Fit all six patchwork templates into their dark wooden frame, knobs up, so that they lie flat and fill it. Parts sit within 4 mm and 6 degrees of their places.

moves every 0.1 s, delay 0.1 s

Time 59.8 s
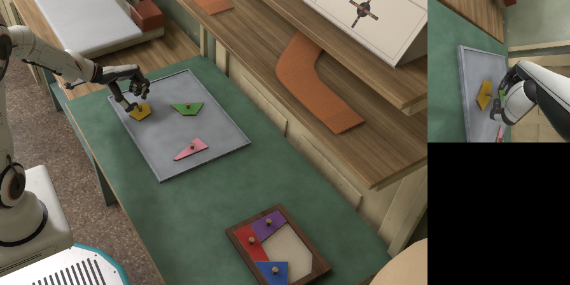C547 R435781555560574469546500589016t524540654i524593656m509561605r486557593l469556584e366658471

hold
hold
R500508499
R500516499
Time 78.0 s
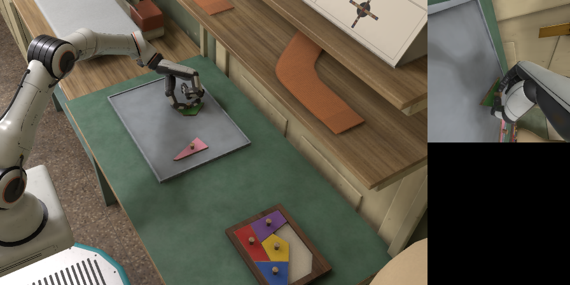C547 R476788556524572435594500535002t524547655i526580658m509561605r486557593l470555584e389689501

Rm500500497
hold
hold
R500489498
R502480496500499500500r500501499l501501499
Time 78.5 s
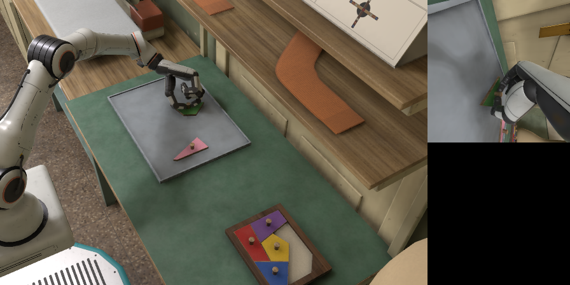C547 R476788556524572435594500535002t524547654i526581657m509562602r486557591l469555582e389690501

R505473489500497500500
R509472480499495500500
R515476469499493499500
R520485460499491499500
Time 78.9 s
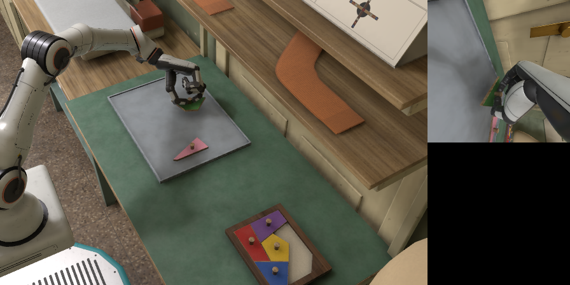C547 R479778552527572436592500539002t525547654i526581657m509562602r486558590l470556581e388682495

R523492454499490500500t500502500i500499500
R524496453499489500500
R523499454499489499500
R523499452499488498500i500498499
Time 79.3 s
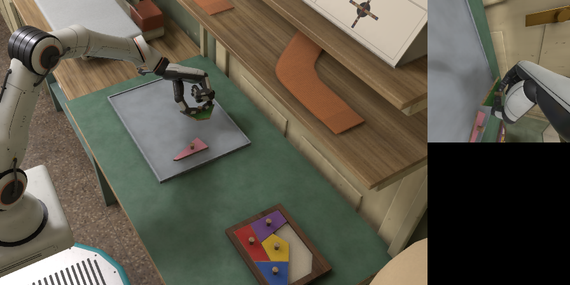C547 R490774532539570440584500555002t525548655i526581657m509562602r486558590l470556581e389668477

R523499452499488499500
R524499453500489499500
R524499453500489499500
R523499452500489499500
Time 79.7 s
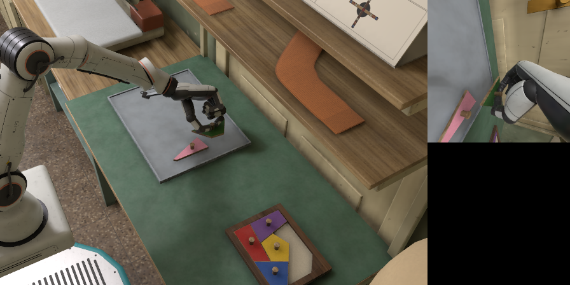C547 R500774515549568446574500567002t524548655i526581657m509561602r486558590l470556581e389662467

R521499457500490499500
R520499460500490500500
R518499464500491500500
R514499470501493500500
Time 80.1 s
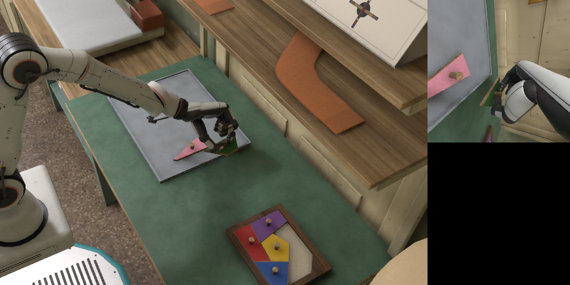C547 R510774496558567454562501578002t524548655i526581657m509561602r486558590l470556581e390659456

R512499474501494500500
R512498475500495499500
R512499476500495499500
R511499478500495500500
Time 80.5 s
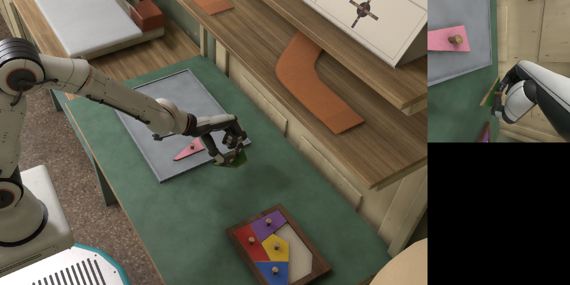C547 R516774485562568460554500584002t524548655i526581657m509561602r486558590l470556581e391658450

R510499479500495500500
R510498479500495499500
R510499479500495500500
R510499479500495500500
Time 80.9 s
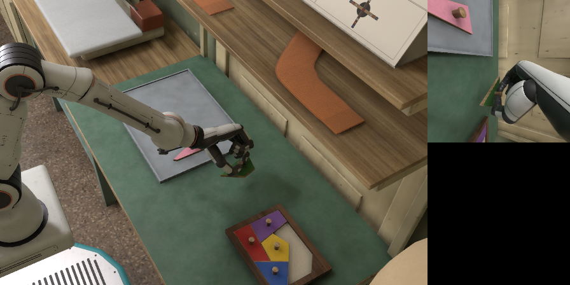C547 R521774476565567465548500588002t524548655i526581657m509561602r486558590l470556581e393658445

R511499478500495500500
R511499478501495500500
R511499477501494500500
R513499474500493500500
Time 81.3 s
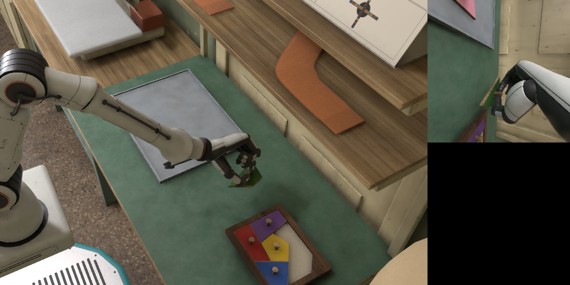C547 R527774467567567470541500591002t524548655i526581657m509561602r486558590l470556581e396659441

R515499469500493501500
R518499465501492501500
R521499459501490501500
R523499454500489501500
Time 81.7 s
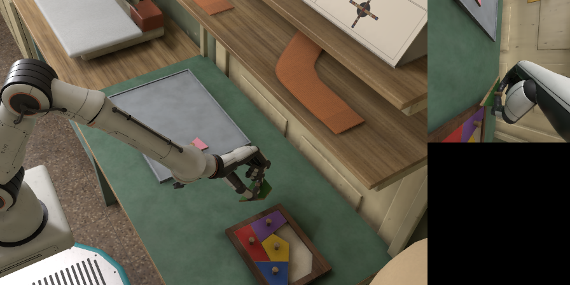C547 R533774454570568478530500595002t524548655i526581657m509561602r486558590l470556581e401662435

R523499452500489501500
R523499454501489502500
R524499454501489502500
R525499453500489501500
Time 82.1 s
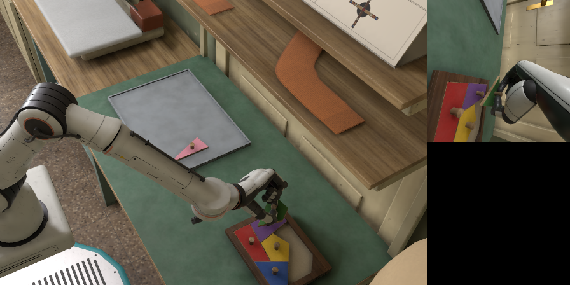C547 R545774433571570493511500599002t524548655i526581657m509561602r486558590l470556581e415673421

R523501454500489501500
R522503457500490501500
R519510463500492501500
R515516471500493501500
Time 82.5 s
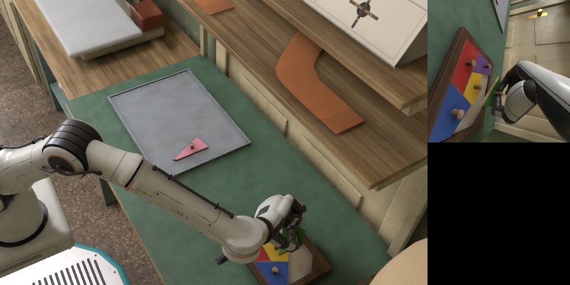C547 R554775416570572503496500600002t524548655i526581657m509561602r486558590l470556581e424685412

R509517484500496500500
R504515493
R501507499
hold
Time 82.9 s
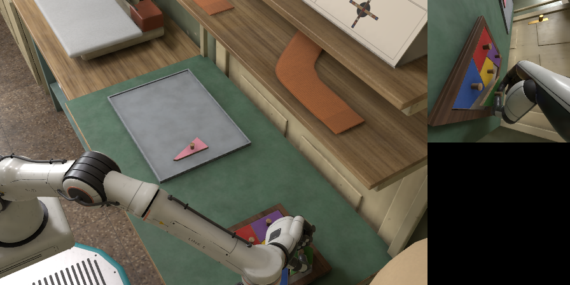C547 R558783408568573509488499599002t524548655i526581657m509561602r486558590l470556581e432700406

hold
hold
hold
hold
R498498501
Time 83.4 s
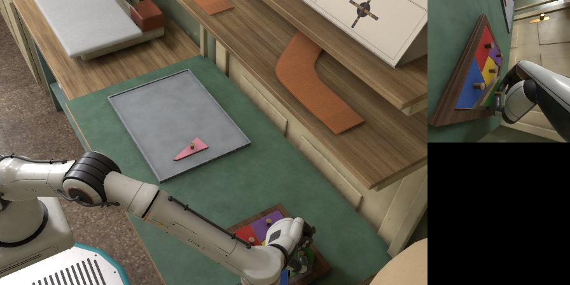C547 R559783407568573508489499599002t524548655i526581657m509561602r486558590l470556581e431700406

R498498502
hold
hold
hold
